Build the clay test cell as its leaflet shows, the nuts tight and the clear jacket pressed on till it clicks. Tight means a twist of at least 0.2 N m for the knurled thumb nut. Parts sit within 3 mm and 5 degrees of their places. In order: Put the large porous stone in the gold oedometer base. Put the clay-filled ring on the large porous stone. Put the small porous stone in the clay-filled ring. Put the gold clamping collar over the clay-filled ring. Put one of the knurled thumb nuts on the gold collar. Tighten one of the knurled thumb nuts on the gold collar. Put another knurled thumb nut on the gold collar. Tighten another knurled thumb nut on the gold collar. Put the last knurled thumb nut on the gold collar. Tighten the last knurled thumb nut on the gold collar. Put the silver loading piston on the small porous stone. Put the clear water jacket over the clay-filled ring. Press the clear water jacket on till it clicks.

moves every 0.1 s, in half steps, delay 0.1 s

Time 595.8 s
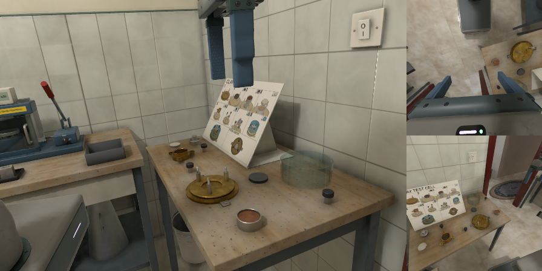C517 R507504333501600500483500599110e419434328

hold
B505500500
B516500500
B531500500
B545500500
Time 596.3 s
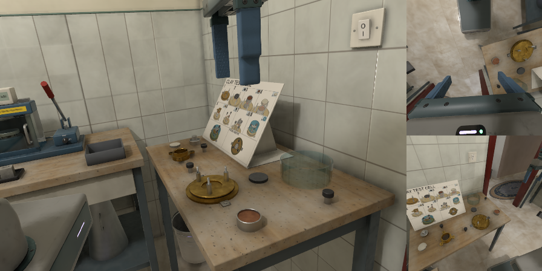C517 R510504334501600500483500599110e422434328

B555500500
B560500501
B559500501
B552500501
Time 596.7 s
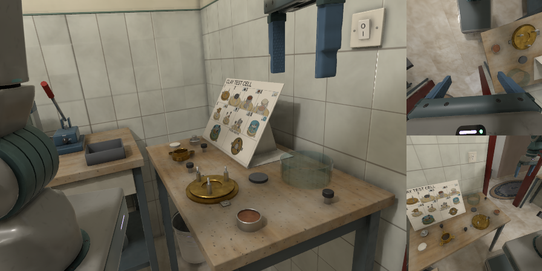C517 R534504338501600500483500599110e443434332

B540500500
B526500500
hold
hold
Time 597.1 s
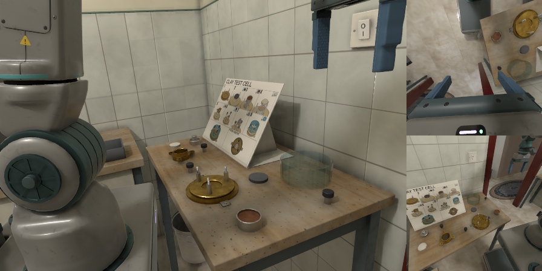C517 R549504341501600500483500598110e461434335

hold
hold
hold
hold
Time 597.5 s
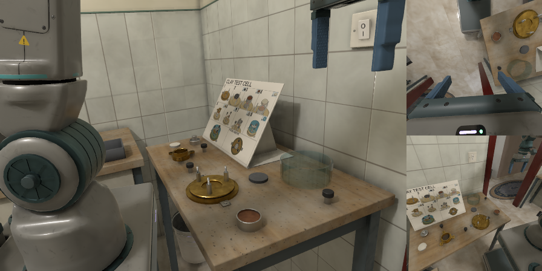C517 R548504340501600500483500598110e461434335

R499500502500500500460
R497500513
R495504529500498500500
R492526552500496500500
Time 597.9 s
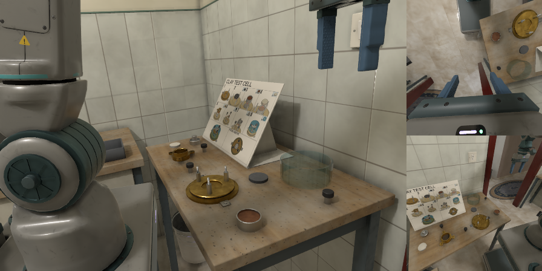C517 R548504342501600500483500598070e461434335

R488552570500494500500
R486570581500494500500
R486574586500494500500
R486576586500494500500
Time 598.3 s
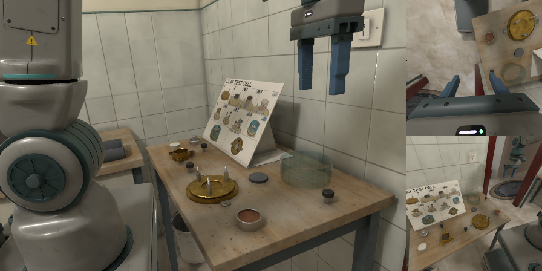C517 R545516357501600500479500598070e462434337

R486578586500494500500
R485578583500494500500
R484576584500494500500
R486576586501494498500
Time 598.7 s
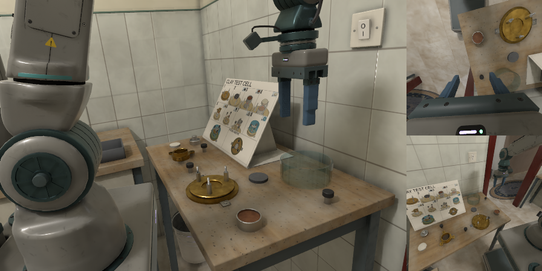C517 R542532375500600499475501597070e468436342

R486578586501494498500
R487578584502494501500
R487578584502494501500
R487576584500494500500
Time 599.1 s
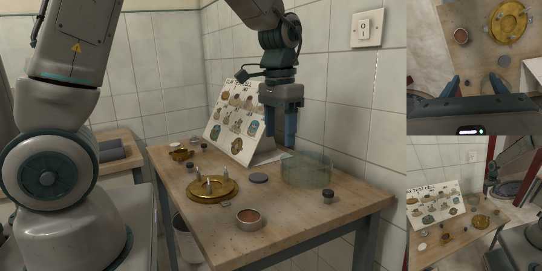C517 R539548393500600500470500596070e478440350

R484576584501494498500
R484576584501494498500
R485578583500494500500
R486578581500494500500
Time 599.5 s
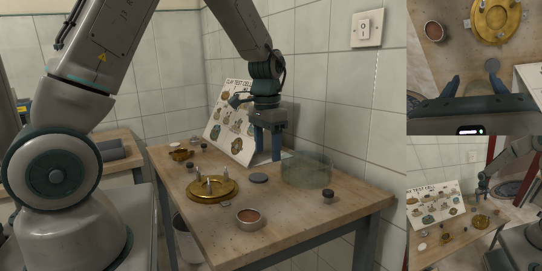C517 R536565411500600500466500594070e487448362

R487576574500494500500
R492564552501496498500
R495550529
R498526512
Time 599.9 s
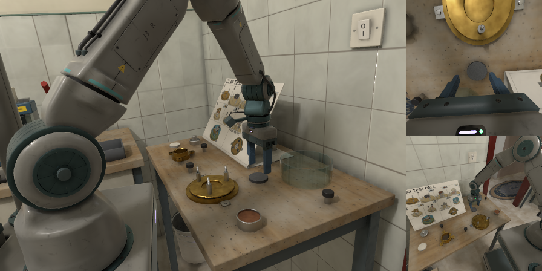C517 R533578424500600499463501593070e494458375

hold
hold
hold
R499510502
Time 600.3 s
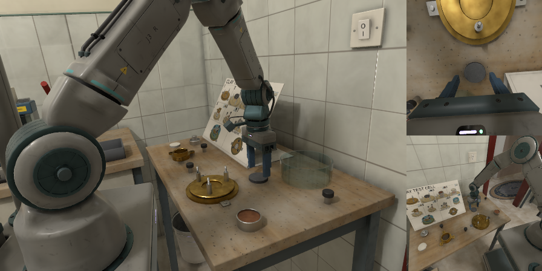C517 R533582425500600500463500593070e495460377

R496522502500498500500
R497526500
R498524499
R500514500
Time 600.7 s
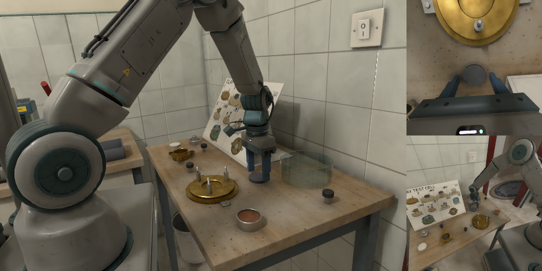C517 R533586426500600500462500593070e496462378

hold
hold
hold
R500500500500500500481
hold
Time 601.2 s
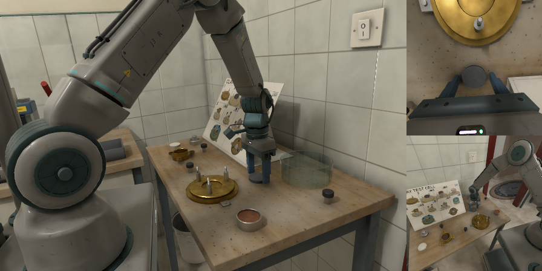C517 R533587426500600500462500593070e497463379

hold
hold
R497486498
R492462497500500500492
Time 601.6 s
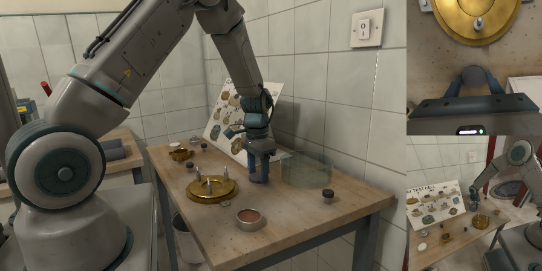C517 R533587426500600500462500593057e497463379

R475440493
R452428487
R431428478
R419436474
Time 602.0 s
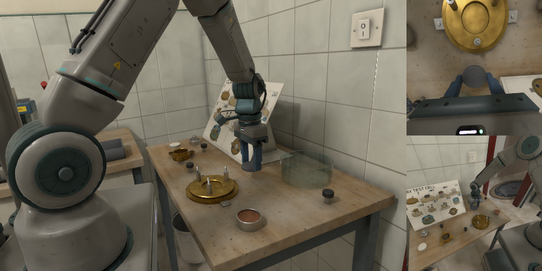C517 R526575424501600500462500593056e490455374

R410454472
R400476471
R406496474
R425512479
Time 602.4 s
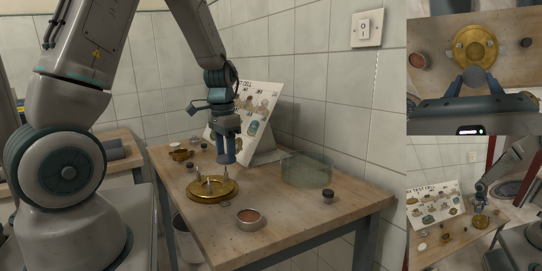C517 R506567418501600500462500593056e476444367

R453530485
R478550493
R492558497
R498556499
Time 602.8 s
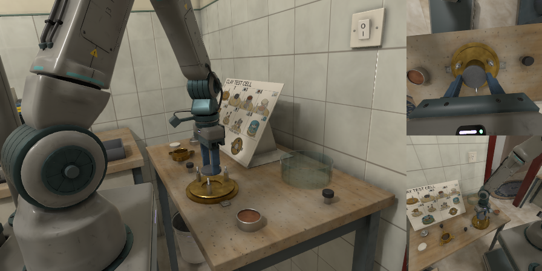C517 R497573415501600500462500593056e473444368

R500540500
R500520500
R500504500
hold
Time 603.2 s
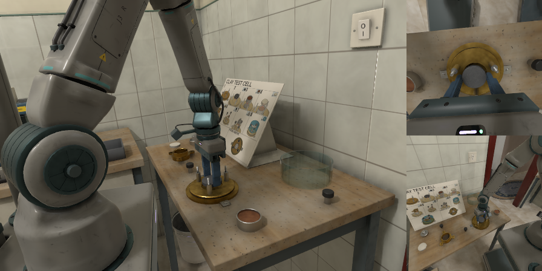C517 R497581415500600500462500593056e477448374

hold
R499502502
R498506503
R498510503
R499510502
